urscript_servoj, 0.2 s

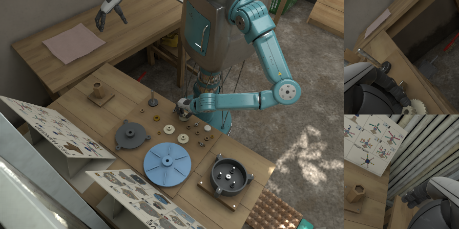R joints 123 44 -110 124 68 -72 84, 475 -159 311, 0 0 -100, 100 0 0, 96, tips 15 -12 123, 21 106 124, 4 106 125. L joints -2 62 -22 117 77 -47 -44, 328 259 34, 1 -4 -100, -41 91 -4, 11, tips 16 -33 124, 21 -61 125, 4 -58 126. Torso joints 333. Camera 709 821 973, -28 -51 -81, -88 48 1
servoj([2.1516, 0.7715, -1.9212, 2.1609, 1.1919, -1.2602, 1.4716]) # right
rq_move(0) # right
set_thumb([0.015, -0.012, 0.123]) # right
set_index([0.021, 0.106, 0.124]) # right
set_middle([0.004, 0.106, 0.125]) # right
servoj([-0.0424, 1.0783, -0.3755, 2.0418, 1.3488, -0.8233, -0.7684]) # left
rq_move(226) # left
set_thumb([0.016, -0.033, 0.124]) # left
set_index([0.021, -0.061, 0.125]) # left
set_middle([0.004, -0.058, 0.126]) # left
set_torso([0.333])

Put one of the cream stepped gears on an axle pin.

servoj([-0.0474, 1.1032, -0.3588, 2.0688, 1.3598, -0.8273, -0.7471]) # left
rq_move(255) # left
set_thumb([0.016, -0.044, 0.121]) # left
set_index([0.020, -0.055, 0.123]) # left
set_middle([0.005, -0.053, 0.124]) # left
